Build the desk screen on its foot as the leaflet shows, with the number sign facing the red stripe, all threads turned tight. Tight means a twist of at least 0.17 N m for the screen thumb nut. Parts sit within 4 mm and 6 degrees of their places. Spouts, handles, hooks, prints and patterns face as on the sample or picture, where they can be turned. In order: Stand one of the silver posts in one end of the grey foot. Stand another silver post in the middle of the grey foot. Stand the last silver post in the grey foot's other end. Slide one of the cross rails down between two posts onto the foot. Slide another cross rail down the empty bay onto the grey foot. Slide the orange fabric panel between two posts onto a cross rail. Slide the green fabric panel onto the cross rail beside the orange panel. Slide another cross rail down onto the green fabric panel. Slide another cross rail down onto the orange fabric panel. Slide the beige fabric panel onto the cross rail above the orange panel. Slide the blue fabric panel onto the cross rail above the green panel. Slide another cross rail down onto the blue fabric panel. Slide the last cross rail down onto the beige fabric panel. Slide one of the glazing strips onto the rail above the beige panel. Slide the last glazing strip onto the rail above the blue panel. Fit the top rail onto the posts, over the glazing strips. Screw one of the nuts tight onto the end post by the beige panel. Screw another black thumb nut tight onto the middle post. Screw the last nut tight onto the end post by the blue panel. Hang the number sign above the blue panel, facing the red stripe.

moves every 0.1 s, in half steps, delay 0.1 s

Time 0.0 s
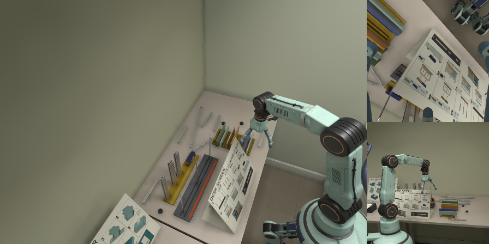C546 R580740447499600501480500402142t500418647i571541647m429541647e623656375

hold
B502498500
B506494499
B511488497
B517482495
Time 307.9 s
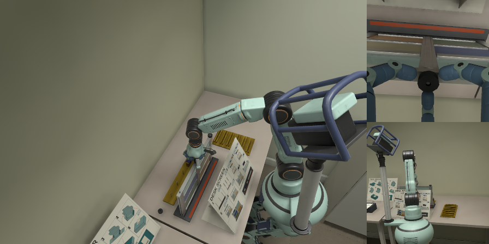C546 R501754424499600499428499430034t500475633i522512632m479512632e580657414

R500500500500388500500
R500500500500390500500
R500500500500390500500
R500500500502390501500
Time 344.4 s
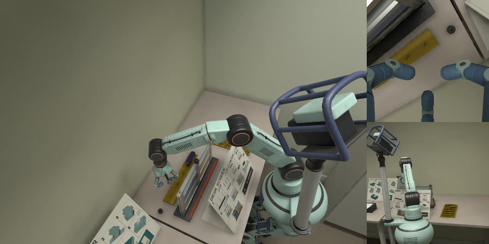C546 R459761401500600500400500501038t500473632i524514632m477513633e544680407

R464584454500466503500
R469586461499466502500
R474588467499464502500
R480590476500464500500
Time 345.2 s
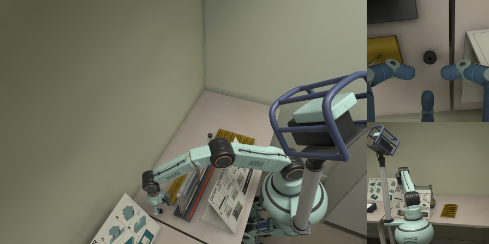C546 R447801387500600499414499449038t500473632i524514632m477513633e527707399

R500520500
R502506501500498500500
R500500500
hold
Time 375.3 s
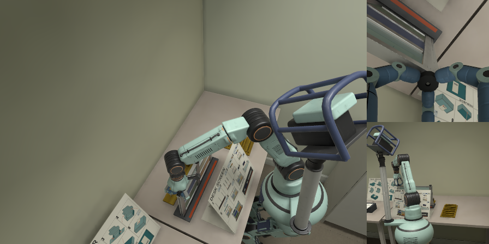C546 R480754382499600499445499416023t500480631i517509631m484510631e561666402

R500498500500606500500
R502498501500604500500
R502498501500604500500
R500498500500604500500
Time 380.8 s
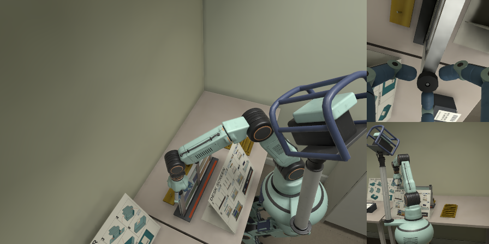C546 R480754382499600499583500444034t500475632i521512633m478512633e560666402

hold
hold
Rt500505501i496497500m505498500
R500500500500506500500
R500500500500520500500t500505500i495497500m505498500
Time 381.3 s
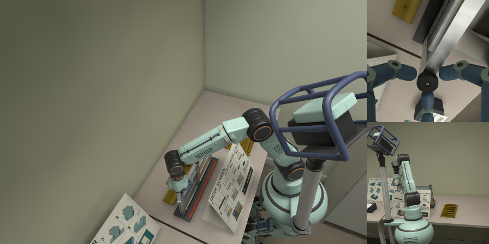C546 R480754382499600499587500451030t500477633i520511633m480511633e561666402

R500500500500538500500t500500499i498499499m502499499
R500500500500566500500t500502498i496498497m504497497
R500500500500592500500t500504497i493497495m507496495
R500500500500602500500t500505497i492496495m508495495
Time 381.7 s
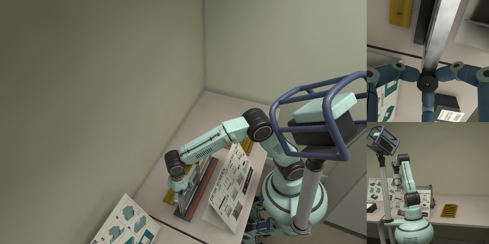C546 R480754382499600499569500428024t500479632i518509633m483510633e561666402

R500500500500604500500
R500498500500606500500
R500498500500604500500
R500498500500604500500
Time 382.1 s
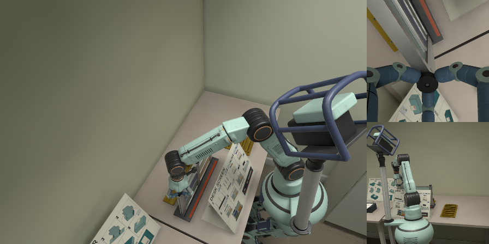C546 R480754382499600500499500400022t500481631i517509632m484510632e561666402

R499498502498602499500
R499498502498606499500
R502498501500606500500
R502498501500604500500
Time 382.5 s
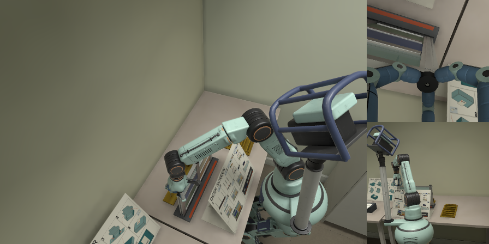C546 R480754382499600499422499438022t500481631i517509632m484510632e560666402

R502498501500604500500
R502498501500606500500
R502498501500604500500
R502498501500606500500
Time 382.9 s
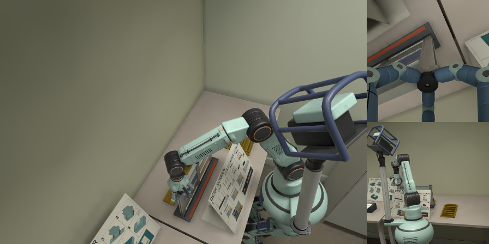C546 R480754382499600500401499511022t500481631i517509632m484510632e560667402

R502498501499604502500
R502498501499606502500
R502498501500604500500
R502498501500604500500
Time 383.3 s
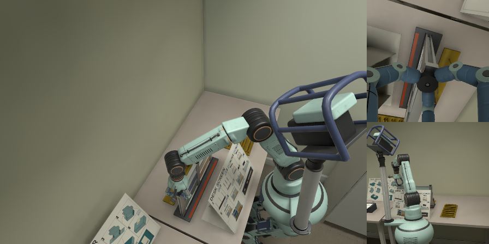C546 R480754382499600500430500572022t500481631i517509632m484510632e561666402

R503498500500604500500
R503498500500604500500
R501498498500604500500
R501498498499604502500
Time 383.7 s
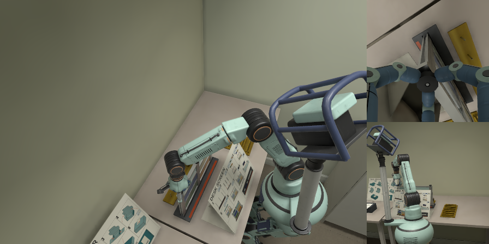C546 R480755382500600500512500599022t500481631i517509632m484510632e560667402

R500498500499604502500
R500498500500604500500
R501498498500598500500
R501498498500562500500
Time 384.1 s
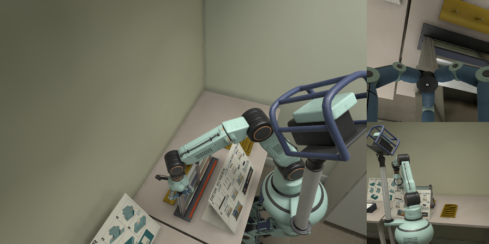C546 R480755382499600500578501563022t500481631i517509632m484510632e561666402

R500498500500522500500
Rt500503499i493499497m505496497
Rt500502499i494500497m503497497
Rt500501499i496499498m503498498
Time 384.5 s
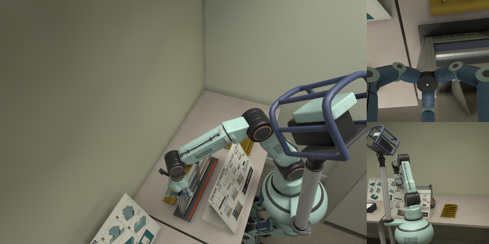C546 R480755382499600499588501547022t500481632i517509632m484510632e560666402

Rt500501499i499499499m501499499
R501498498500496500500t500499500i501500500m500501500
R501498498500482500500t500497500i503501500m498502500
R500498500500462500500t500496500i504502500m497502500
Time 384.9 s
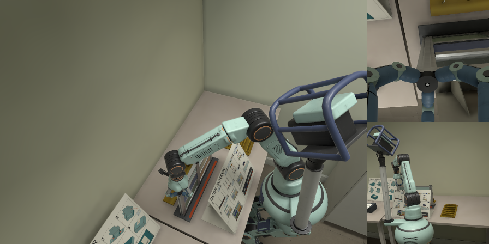C546 R480754382499600499587501550025t500479632i518510632m483510632e561666402

R500500500500432500500
R500500500500408500500m497501500
R500500500500398500500i501501500
R500500500500398500500t500499501
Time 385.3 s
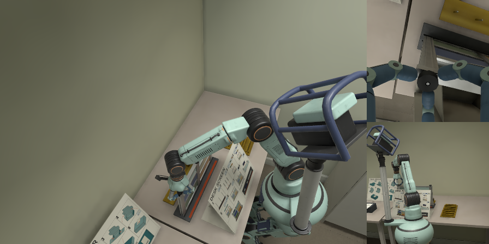C546 R480754382499600499548501588032t500476632i521511632m480512632e561666402

R500500500500396500500i500501500
R500500500500396500500
R500500500500394500500
R500500500500396500500
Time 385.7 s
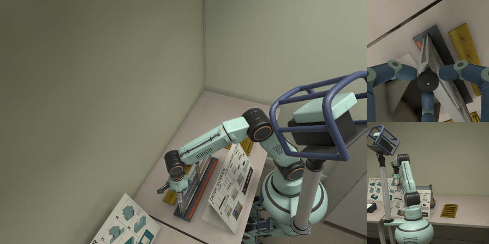C546 R480754382499600499472500596033t500475633i521512632m479512632e561666402

R500500500500396500500
R500500500500396500500
R500500500500396500500
R500500500500398500500
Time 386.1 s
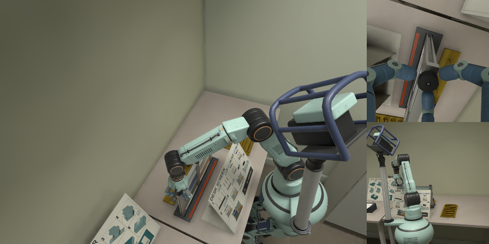C546 R480754382499600499412500548033t500475633i521512632m479512632e561666402

R500500500500396500500
R500500500500396500500
R500500500500396500500
R500500500500396500500
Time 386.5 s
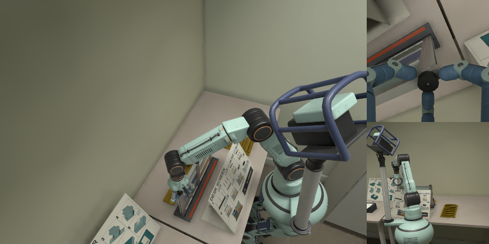C546 R480754382499600499404499472033t500475633i521512632m479512632e561666402

R500500500502396501500
R500500500502396501500
R500500500500396500500
R500500500500396500500
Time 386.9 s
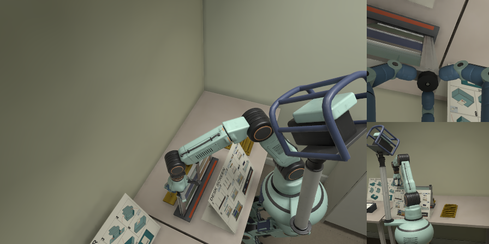C546 R480754382499600500453499412033t500475633i521512632m479512632e561666402

R500500500500398500500
R500500500500396500500
R500502500500396500500
R500500500502396501500
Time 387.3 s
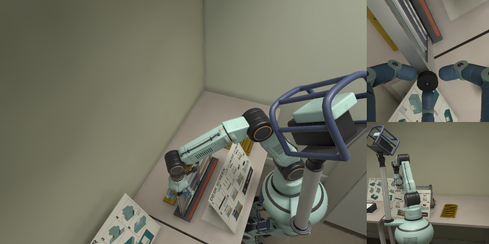C546 R480754382499600499528499404033t500475633i521512632m479512632e561666402

R500500500502396501500
R500500500500404500500
R500500500500440500500
R500500500500478500500
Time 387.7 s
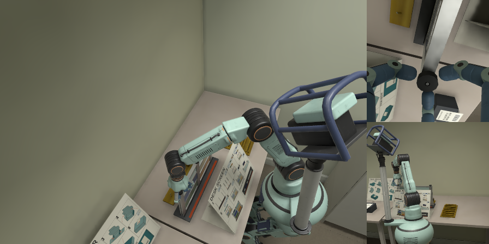C546 R480754382499600499584500446033t500475633i521512632m479512632e561666402

hold
hold
R500500500500502500500t500506500i496498500m504498500
R502500501500506500500
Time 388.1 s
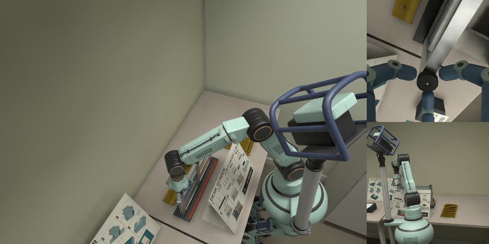C546 R480754382499600499587500450033t500475633i521512632m479512632e561666402

R502500501500520500500i496498500m504498500
R500500500500538500500t500499500i499500500m500499500
R500500500500566500500t500502497i496498497m504497497
R500500500500592500500t500506495i492495494m509494493
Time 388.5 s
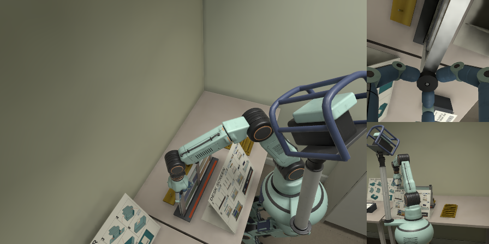C546 R480754382499600499578500437025t500479633i518510632m482511633e561666402

R500500500500602500500t500510494i488493491m513492491
R502498501500604500500i488493492m513492491
R502498501500604500500
R502498501500604500500i489493493
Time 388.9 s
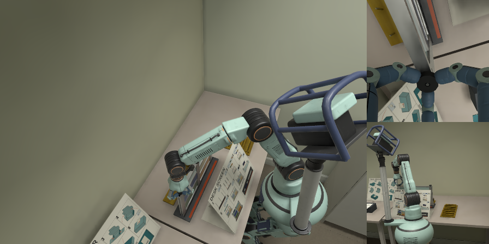C546 R480755382499600500507500400021t500481631i515509630m484509631e561666402

R502498501498604499500
R502498501498606499500
R502498501500604500500
R502498501500604500500
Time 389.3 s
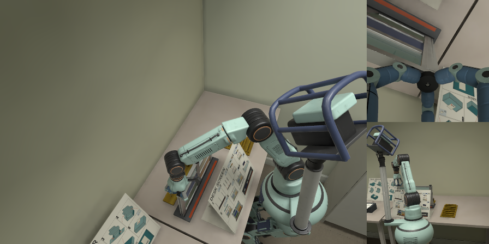C546 R480755382500600500435499424021t500481631i515509631m484509631e560667402

R502498501500606500500
R502498501500604500500
R503498500499604502500
R503498500499604502500
